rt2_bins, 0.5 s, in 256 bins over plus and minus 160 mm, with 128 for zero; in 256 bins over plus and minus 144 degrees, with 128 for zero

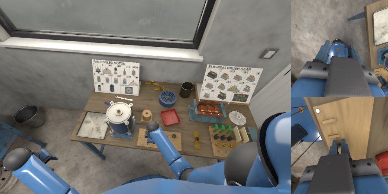R 395 -123 33, 1 0 -100, 94 -34 0, 13. L 333 442 224, 13 12 -98, 67 -75 0, 58. Base. Head -13 53. Camera 103 -16 953, 59 -13 -80, -22 -98 0

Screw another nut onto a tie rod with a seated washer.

0 140 166 170 128 128 134 255 128 128 128 128 128 128 99 128 128 128 128 128
